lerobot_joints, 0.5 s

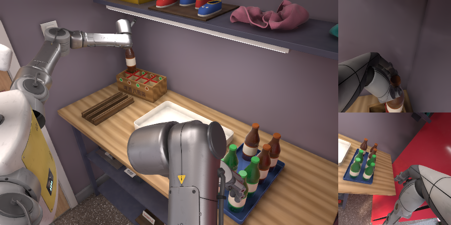R joints 55 78 -15 125 -101 100 -127, 482 -276 1215, 0 0 -100, 100 0 0, 104, tips 9 -10 133, 25 112 135, 7 113 135, -11 113 131. L joints 52 93 -66 72 50 -74 143, 558 898 1137, 46 36 -81, 58 -81 -3, 19, tips 15 -31 134, 26 -65 135, 6 -68 135, -11 -47 60. Torso joints 768. Base. Camera 302 -557 1694, 26 76 -60, 94 -34 -2
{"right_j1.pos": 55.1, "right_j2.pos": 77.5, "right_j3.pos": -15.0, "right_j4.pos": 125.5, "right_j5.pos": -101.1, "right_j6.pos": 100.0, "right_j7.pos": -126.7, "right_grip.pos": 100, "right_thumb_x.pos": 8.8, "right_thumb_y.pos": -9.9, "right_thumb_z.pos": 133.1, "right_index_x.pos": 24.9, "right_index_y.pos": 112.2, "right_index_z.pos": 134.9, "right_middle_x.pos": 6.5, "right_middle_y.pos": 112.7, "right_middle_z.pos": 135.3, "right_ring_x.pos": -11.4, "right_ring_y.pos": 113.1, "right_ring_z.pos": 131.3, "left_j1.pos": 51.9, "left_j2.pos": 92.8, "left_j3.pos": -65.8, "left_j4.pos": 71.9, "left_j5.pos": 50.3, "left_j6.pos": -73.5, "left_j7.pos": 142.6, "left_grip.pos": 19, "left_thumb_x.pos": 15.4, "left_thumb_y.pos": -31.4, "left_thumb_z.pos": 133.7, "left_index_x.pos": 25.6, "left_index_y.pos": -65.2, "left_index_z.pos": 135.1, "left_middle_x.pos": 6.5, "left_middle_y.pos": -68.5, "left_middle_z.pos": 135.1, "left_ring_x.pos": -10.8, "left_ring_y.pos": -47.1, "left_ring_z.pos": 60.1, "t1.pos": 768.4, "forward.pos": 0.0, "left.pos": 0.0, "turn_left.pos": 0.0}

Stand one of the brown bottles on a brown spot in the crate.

{"right_j1.pos": 54.9, "right_j2.pos": 77.7, "right_j3.pos": -14.9, "right_j4.pos": 125.5, "right_j5.pos": -101.1, "right_j6.pos": 99.8, "right_j7.pos": -126.7, "right_grip.pos": 100, "right_thumb_x.pos": 8.8, "right_thumb_y.pos": -9.9, "right_thumb_z.pos": 133.1, "right_index_x.pos": 24.9, "right_index_y.pos": 112.2, "right_index_z.pos": 134.9, "right_middle_x.pos": 6.5, "right_middle_y.pos": 112.7, "right_middle_z.pos": 135.4, "right_ring_x.pos": -11.4, "right_ring_y.pos": 113.1, "right_ring_z.pos": 131.4, "left_j1.pos": 49.8, "left_j2.pos": 92.2, "left_j3.pos": -66.0, "left_j4.pos": 72.3, "left_j5.pos": 49.6, "left_j6.pos": -72.1, "left_j7.pos": 144.7, "left_grip.pos": 4, "left_thumb_x.pos": 11.5, "left_thumb_y.pos": -55.5, "left_thumb_z.pos": 125.7, "left_index_x.pos": 24.3, "left_index_y.pos": -56.0, "left_index_z.pos": 132.0, "left_middle_x.pos": 6.2, "left_middle_y.pos": -56.2, "left_middle_z.pos": 129.9, "left_ring_x.pos": -10.7, "left_ring_y.pos": -47.2, "left_ring_z.pos": 60.1, "t1.pos": 768.6, "forward.pos": 0.0, "left.pos": 0.0, "turn_left.pos": 0.0}
